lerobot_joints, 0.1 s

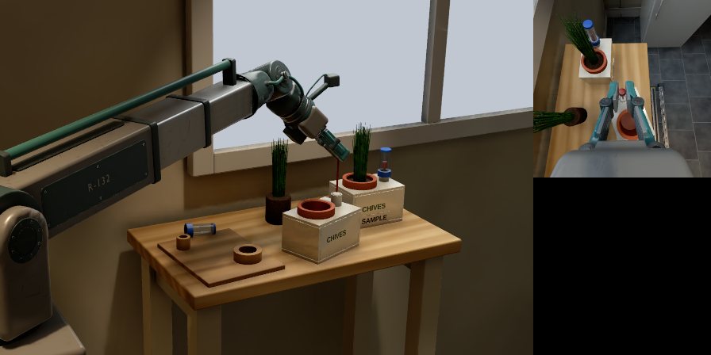R joints -31 94 128 128 -27 -54 -143, 828 372 200, 73 1 -69, 3 -100 1, 11. Torso joints 619. Camera -118 -1067 723, 45 83 -32, 88 -47 2
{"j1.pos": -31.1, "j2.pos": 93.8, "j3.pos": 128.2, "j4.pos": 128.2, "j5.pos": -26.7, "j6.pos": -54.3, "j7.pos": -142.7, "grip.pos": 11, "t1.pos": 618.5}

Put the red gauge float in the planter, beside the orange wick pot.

{"j1.pos": -31.1, "j2.pos": 90.7, "j3.pos": 127.4, "j4.pos": 127.3, "j5.pos": -27.7, "j6.pos": -51.6, "j7.pos": -140.9, "grip.pos": 8, "t1.pos": 618.5}
